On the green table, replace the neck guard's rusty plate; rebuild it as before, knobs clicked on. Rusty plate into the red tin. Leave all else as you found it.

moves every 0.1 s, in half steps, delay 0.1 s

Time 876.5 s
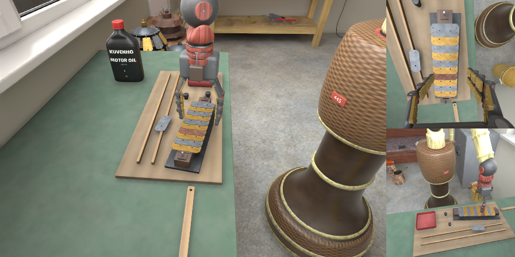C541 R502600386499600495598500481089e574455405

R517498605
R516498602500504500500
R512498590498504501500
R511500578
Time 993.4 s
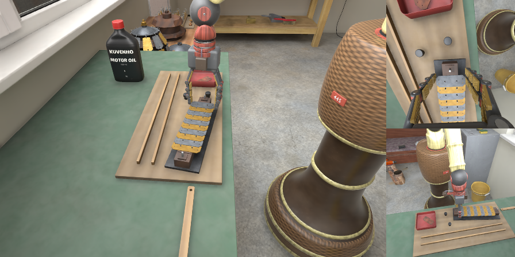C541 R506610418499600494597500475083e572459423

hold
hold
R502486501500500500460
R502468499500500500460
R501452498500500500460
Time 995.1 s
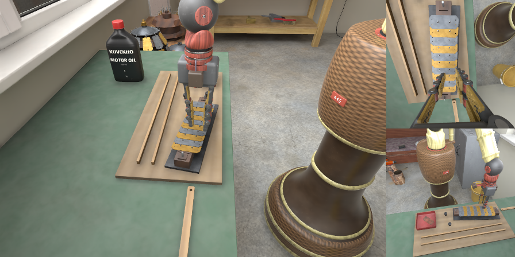C541 R501600375499600497598500481029e574458399

R486498388500494500500
R486498390500494500500
R486496390500494500500
R486496390
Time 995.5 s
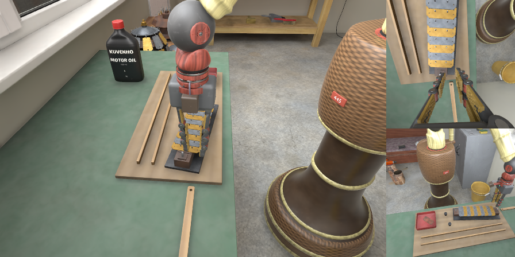C541 R498600352500600499599500485029e573464387

R486498390501496502500
R488510395501494502500
R488526404
R491548424500496500500
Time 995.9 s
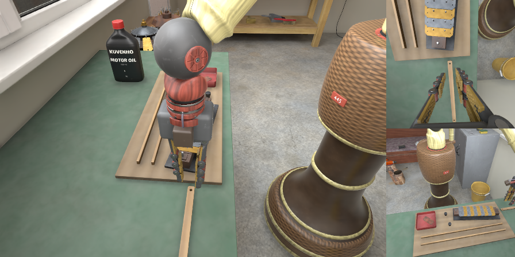C541 R495601329500600500599500489029e572474374

R493564444
R498560469498498501500
R501544487
R502520499
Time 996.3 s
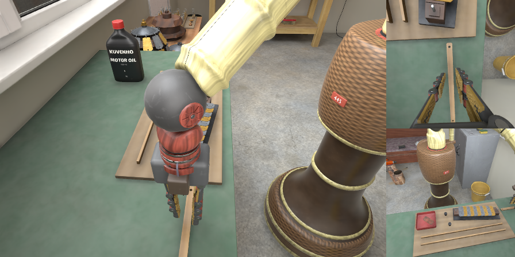C541 R493613316501600501600499491029e570490366

hold
hold
hold
R501498504
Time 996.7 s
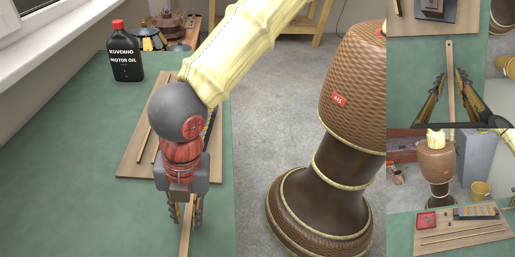C541 R494616315500600500600500491029e569492366

hold
hold
R504494505
R502494508
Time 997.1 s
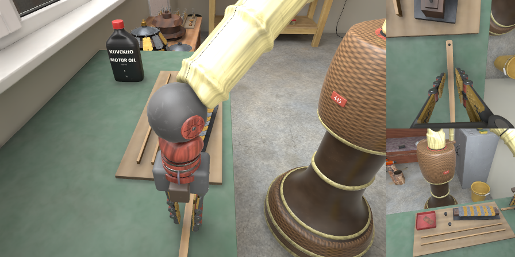C541 R493616315500600500600500491029e569492366

hold
hold
R502496501
hold
hold
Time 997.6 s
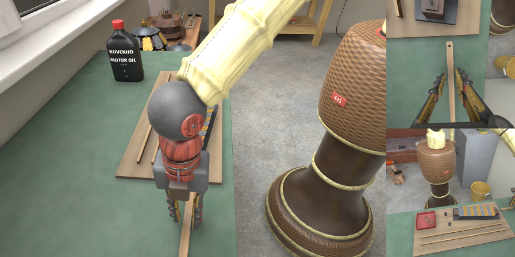C541 R493616316500600500600500491029e569492366

R502504501
R504512501500500500472
R504514501
R502508501
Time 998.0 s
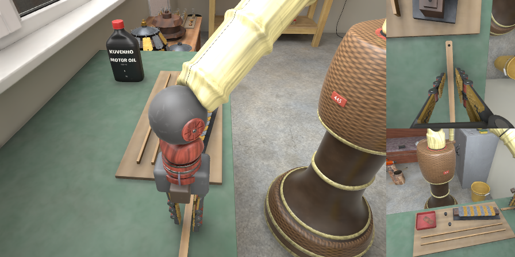C541 R494618316500600500600500491029e569493366

hold
R503498503
hold
hold
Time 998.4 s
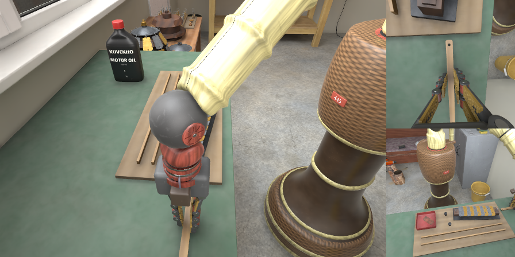C541 R494619316500600500600500491017e569494366

hold
R502482506
R503464510
R504434528
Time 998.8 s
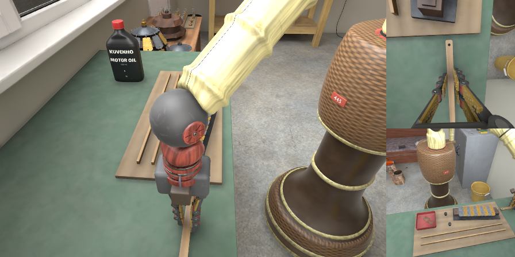C541 R494618316500600500600500491016e569494366

R508416550500502500500
R508412575500504500500
R513426592499506498500
R511454601501506498500
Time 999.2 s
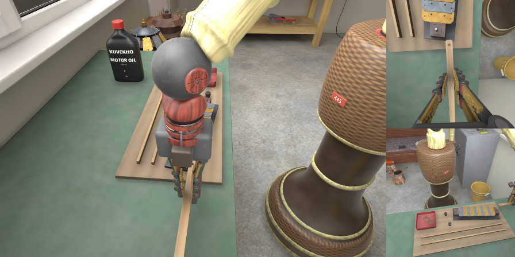C541 R495603327499600500599501489016e571478372

R512476603501504498500
R514492602502504499500
R514496602500506500500
R514496602502506499500
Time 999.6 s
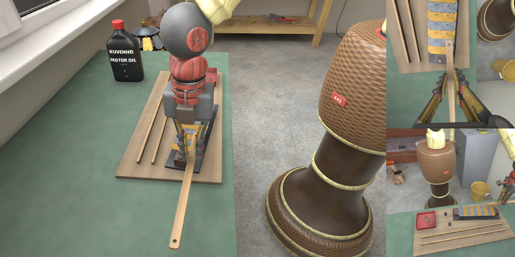C541 R496599347500600500599500486016e573466383

R512496603502504499500
R512496603502504499500
R511494601500506500500
R514496602500506500500
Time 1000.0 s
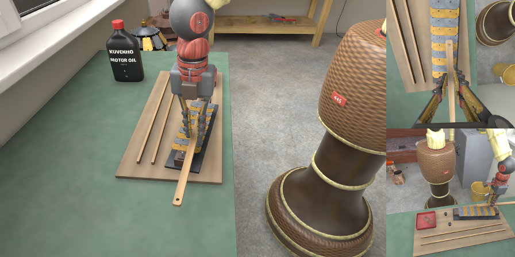C541 R498599367500600500598500482016e573460393

R514496602500504500500
R514496602502504499500
R513496598502506499500
R510496589
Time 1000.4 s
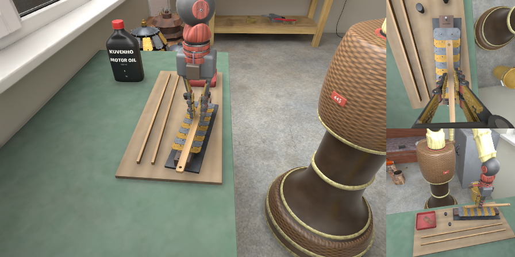C541 R500599388500600500598500479016e574456404

R509498576500504500500
R507498556
R507498540
R504502522502502499500
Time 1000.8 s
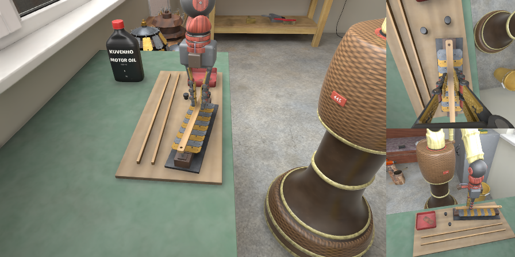C541 R502599402500600499597500477016e574454412

R503508510
R502512501
R502510499
hold
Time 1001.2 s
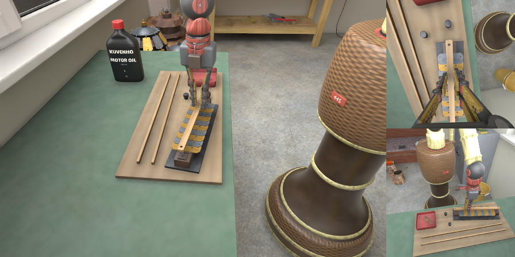C541 R502601404500600500597500476016e573455414

hold
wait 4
R502498499
R501498498
hold
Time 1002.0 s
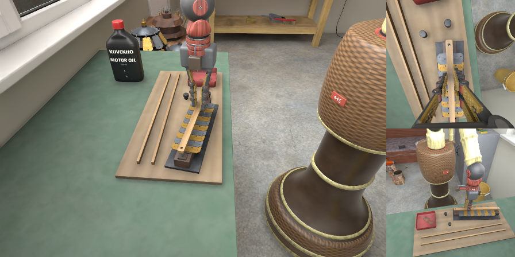C541 R502602403500600500597500476016e573456413

R502496499
hold
hold
R504498499500498500500
R503502497
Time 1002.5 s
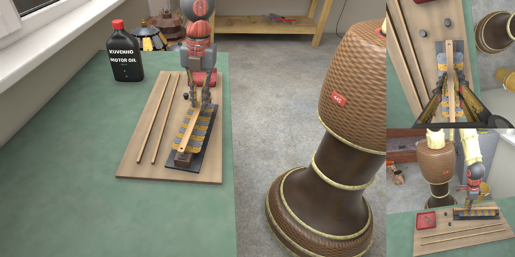C541 R502602403500600500597500476016e573456413

R503506497
R502510499
R502510501
R502514501
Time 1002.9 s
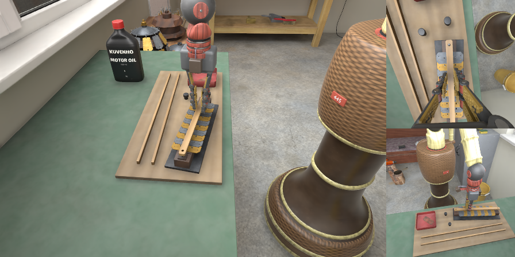C541 R502603403500600500597500476016e573456413

R502514501
R502510501
R502504501
hold
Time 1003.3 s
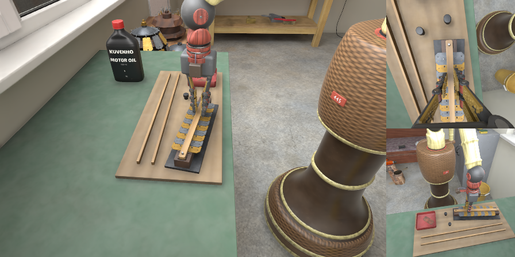C541 R502606403500600500597500476016e571458413

hold
R502500501500500500512
hold
hold
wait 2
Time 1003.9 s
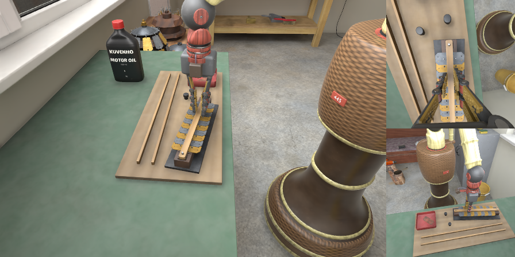C541 R502606403500600500597500476017e571459413

hold
hold
hold
R502492501500500500510
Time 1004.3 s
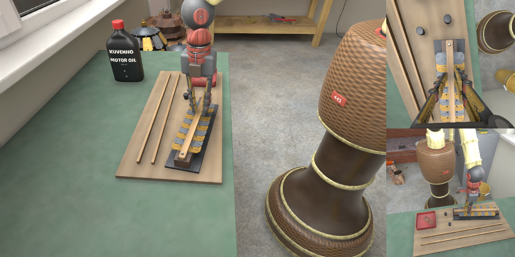C541 R502606403500600500597500476027e571459413

R503476503
R506464515500506500500
R510462535500514500500
R516474560500522500500
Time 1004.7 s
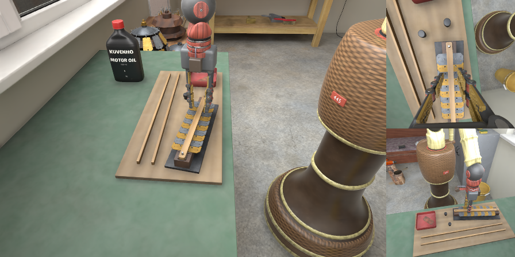C541 R502602404500600500597500474038e573456413

R520488582500532500500
R524496595500538500500
R526498601500542500500
R525500597500540500500
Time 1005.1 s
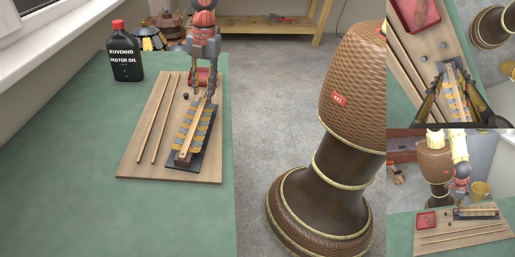C541 R506600421500600500588500453038e575452422

R524506589502536499500
R520520571502528499500
R514538550502520499500
R510546528502512499500
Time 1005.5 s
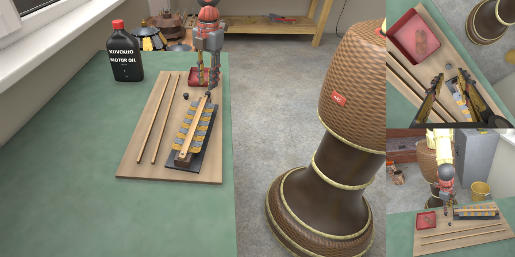C541 R510603438500600499575500434038e576452432

R506538513
R503518503501502502500
R504506499
hold
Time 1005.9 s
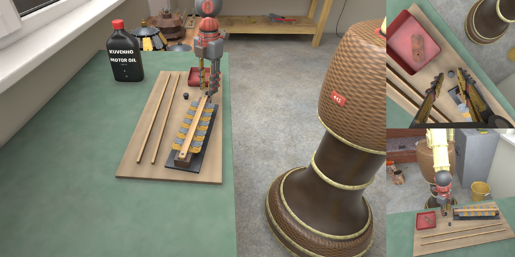C541 R510611441500600500572500431038e573457434

hold
hold
hold
R501496498
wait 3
